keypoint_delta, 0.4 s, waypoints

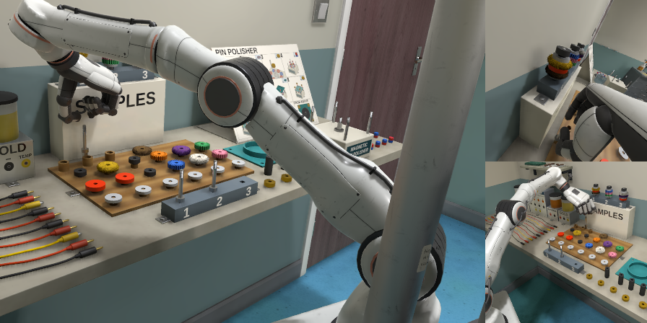R -337 360 1103, -16 96 22, 64 -6 76, 7, tips 24 46 154, 25 88 157, 9 62 105, -14 57 94, -30 56 85. Base. Camera 463, 4 36 93, 100 -10 0

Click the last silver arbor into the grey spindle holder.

R500550499503499504498500497t500500500i500499500m500500500r500500500l500500500
